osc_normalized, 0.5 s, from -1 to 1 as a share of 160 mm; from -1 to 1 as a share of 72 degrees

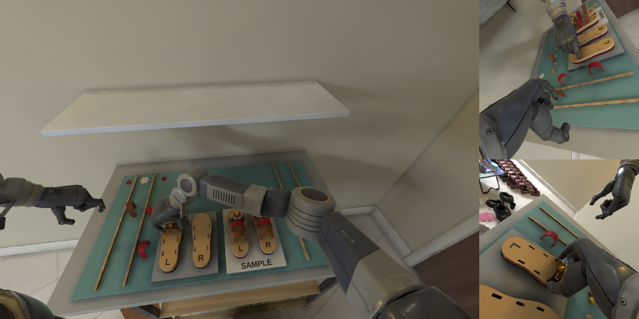R 407 254 71, -1 -1 -100, -17 98 -1, 34, tips 14 12 124, 14 78 125, 6 45 63, -10 43 56, -22 42 51. L 399 500 138, 0 0 -100, -57 82 0, 41, tips 15 -9 116, 15 -85 117, 6 -43 74, -10 -40 66, -21 -39 60. Base. Camera 117 8 669, 73 4 -68, 5 -100 0

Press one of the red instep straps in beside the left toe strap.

[0.001, -0.002, 0.009, 0.000, 0.000, 0.000, 0.09, 0.008, -0.043, 0.000, 0.007, 0.057, 0.001, 0.000, -0.009, 0.048, 0.002, -0.004, 0.020, 0.003, -0.014, 0.033, -0.003, -0.003, 0.003, 0.000, 0.000, 0.000, 0.14, 0.000, 0.000, 0.000, 0.000, 0.000, 0.000, 0.000, 0.000, 0.000, 0.000, 0.000, 0.000, 0.000, 0.000, 0.000, 0.000, 0.000, 0.000]
